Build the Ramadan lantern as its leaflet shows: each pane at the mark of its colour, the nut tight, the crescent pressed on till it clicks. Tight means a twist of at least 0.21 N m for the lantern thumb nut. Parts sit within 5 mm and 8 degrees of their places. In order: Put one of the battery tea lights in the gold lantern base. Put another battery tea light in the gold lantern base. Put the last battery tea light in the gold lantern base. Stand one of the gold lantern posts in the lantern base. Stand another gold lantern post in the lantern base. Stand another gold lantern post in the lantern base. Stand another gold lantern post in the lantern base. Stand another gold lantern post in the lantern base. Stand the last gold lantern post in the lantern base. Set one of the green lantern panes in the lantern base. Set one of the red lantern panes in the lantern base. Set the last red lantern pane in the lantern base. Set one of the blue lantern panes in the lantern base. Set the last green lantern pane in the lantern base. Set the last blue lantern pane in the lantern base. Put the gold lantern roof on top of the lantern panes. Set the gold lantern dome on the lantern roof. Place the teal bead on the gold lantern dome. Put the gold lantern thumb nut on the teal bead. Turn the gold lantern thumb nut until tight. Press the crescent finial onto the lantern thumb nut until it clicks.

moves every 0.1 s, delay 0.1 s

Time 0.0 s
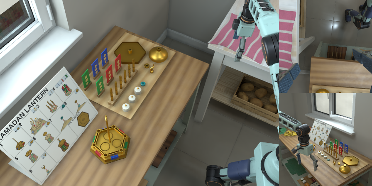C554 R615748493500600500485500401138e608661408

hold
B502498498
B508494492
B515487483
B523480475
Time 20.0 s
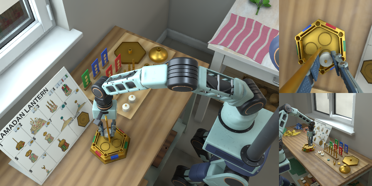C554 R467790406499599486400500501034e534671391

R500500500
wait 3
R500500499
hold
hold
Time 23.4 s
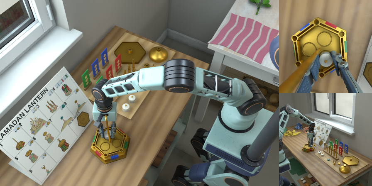C554 R467796406500599486400500501034e532674391

R501503499
R501504500
R501505500
hold
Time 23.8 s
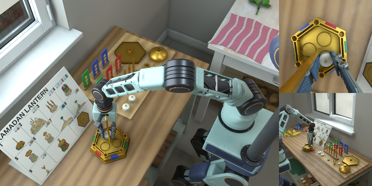C554 R466796406499599486400500501034e532674391

hold
R499504500
R497502500
R497502498
R499502496
R501502496
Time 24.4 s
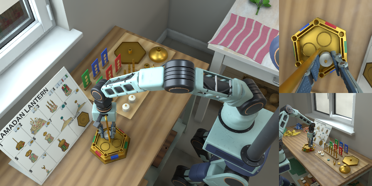C554 R466795406500599487400501501034e532675391

R503502497
R504502499
R504502501
R504502503e499501499
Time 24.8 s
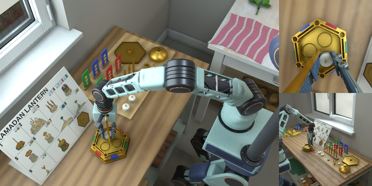C554 R467796406499599487400499501034e532673391

R502502504
R500502504
R497502504
R496502502
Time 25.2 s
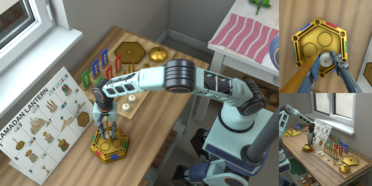C554 R467795406499599486400500501034e532674391

R496502500
R499502499
R501503500
R501504500
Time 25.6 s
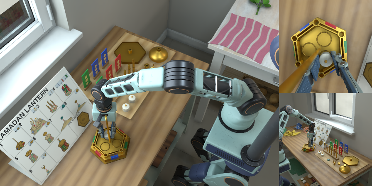C554 R466796406500599486400500501034e532674390

R501505500
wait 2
R500503500
R500501499500500500510
R500501499500500500509
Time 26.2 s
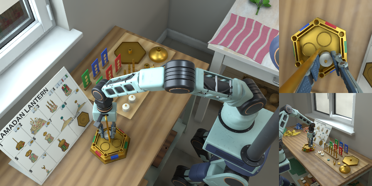C554 R466796406500599486400500501035e532674390

hold
hold
R500498500
R500491501
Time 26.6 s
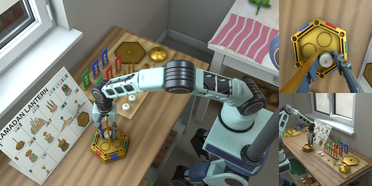C554 R466796406500599486400500501043e532674390

R501483501
R501475500501500500500
R502469501503499500500
R510468509507497499500
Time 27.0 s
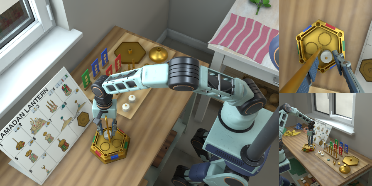C554 R467786406499599488400499501043e536669390

R518470520511496499511
R523478524512495500500
R522485523511496500500
R518491518509497500500
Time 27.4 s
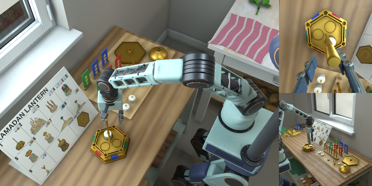C554 R476776415499600504400499494054e546660386

R514495515507498500500e510495491
R517497521509497500500
R521499532512495500500
R520509541513495501500
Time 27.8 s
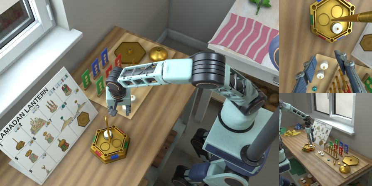C554 R482774423498599515400499490054e550658383

R514520545513496501500
R505528541510497501500
R500529534507497501500
R497523524505498501500
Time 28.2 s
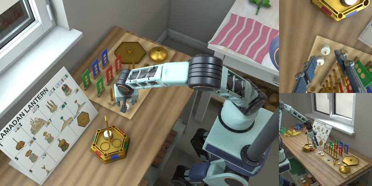C554 R486783441495595530401500484054e548660382

R498515514503499500500
R499507506
R500502503
hold
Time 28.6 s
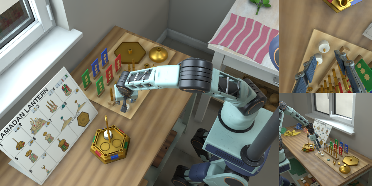C554 R486788446494594533401500483054e542665384

hold
R500511500
R500523500
R500527500
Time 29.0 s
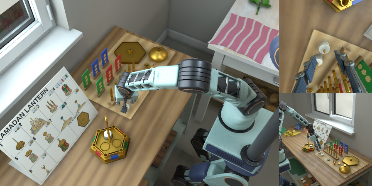C554 R486791446494594533401500483054e541666384

R500524501500500500460
R500515500500500501460
R500507500500500501460
R500501500500500500460
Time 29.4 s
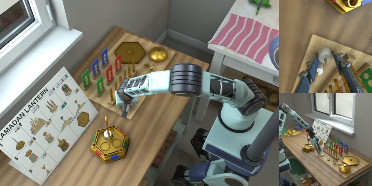C554 R486800447494594534401500483037e536671385

R500500500500500500490
R500500500500500500490
R500500500500500500490
hold
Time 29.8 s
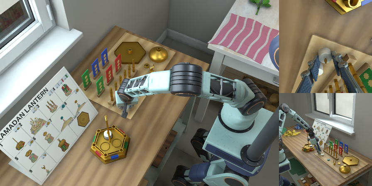C554 R486800447494594534401500483034e536671385

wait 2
R500494500
R501488497
R502486486500502500500
R504487474500505500500
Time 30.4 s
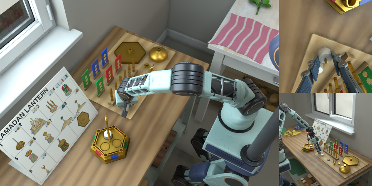C554 R486797446494594534401500483034e539669383

R506486462501507499500
R507485454501508499500
R507485450500508500500
R506485449500508500500
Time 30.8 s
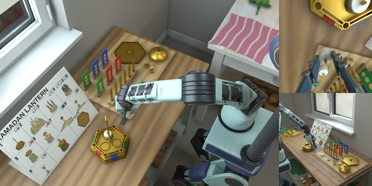C554 R488790428497594535400500493034e548667369

R503486448500508500500
R498489449500508499500
R493494452500508499500
R489497456499507499500
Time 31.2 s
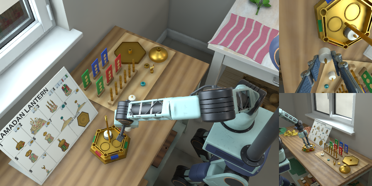C554 R489785406502594535400500506034e555670357

R489500467499505500500
R489501477499504500500
R489503482499503500500e496512492
R487503484500503500500
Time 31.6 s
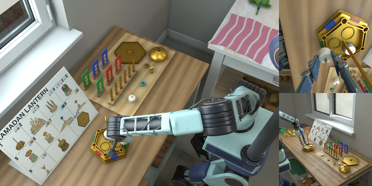C554 R484784393505594534401500513034e554675353

R476506485500507500500
R464508488499511501500
R462510501499512500500
R468508514499511501500
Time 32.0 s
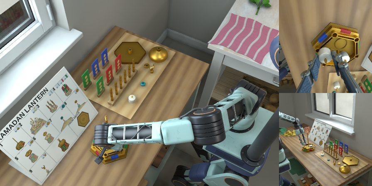C554 R473787387509594534403500525034e543687354

R477506517499508501500
R486503512500504501500
R494501506500502501500
hold
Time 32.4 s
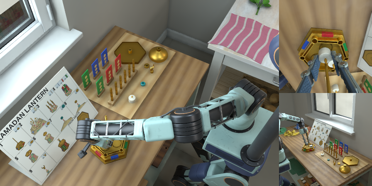C554 R464789393512594532406500535034e536692359

hold
hold
R500505501
R499509501
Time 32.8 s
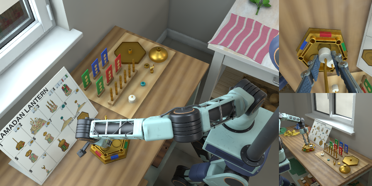C554 R464789393512594532406500535034e536692359

R499510501
R500508500
R500507500
R500507500
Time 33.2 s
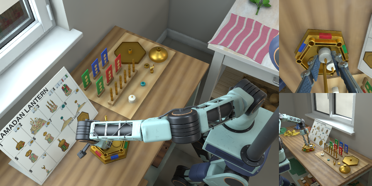C554 R464793394512594532407500535034e535694359

R500506500
R500505500
hold
R500503500
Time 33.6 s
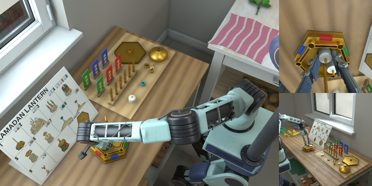C554 R464795394512594532407499535034e535695359

hold
hold
R500503500500500500510
R500503500500500500509
hold
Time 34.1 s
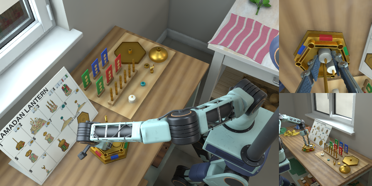C554 R464796393512594532407500535040e535695359

hold
R500493500
R500483500
R500469498
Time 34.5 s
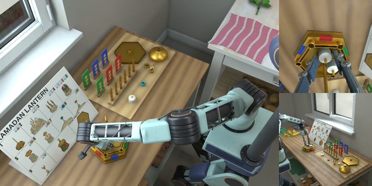C554 R464793394512594532406500535043e535694359

R499457495
R499450492
R498446491e509482502
R498445490e508485503
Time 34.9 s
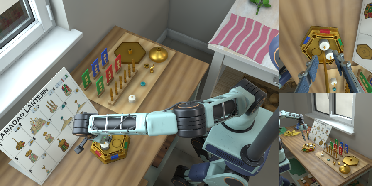C554 R463772391511594532407499535043e540684360

R498445490
R499445491
R500446493500499499500
R504449502500495499500
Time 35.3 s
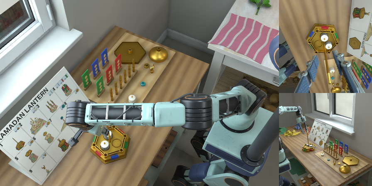C554 R463751387511594532406499535043e542679362

R510457517499490500500
R515471531499486500511
R519488541499483500500
R521502546498482500500e528469513
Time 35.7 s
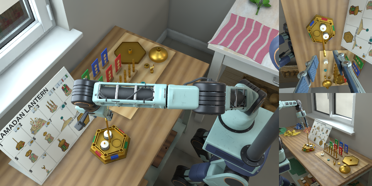C554 R469735399504595532401499516055e553664368

R522508548498481500500
R522511550499481500500
R521513549499481500500
R521517549499482499500
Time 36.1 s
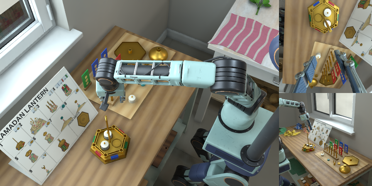C554 R478740420496596529401499487054e563652378

R520521547499485499500
R518528544499488500500
R515534539500491500500
R513540535500494500500
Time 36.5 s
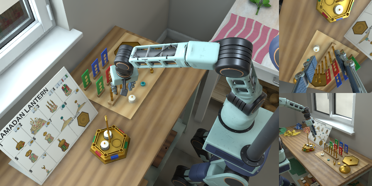C554 R486752439491596526405500468054e564648388

R511546531
R509549528
R508549526
R508546525
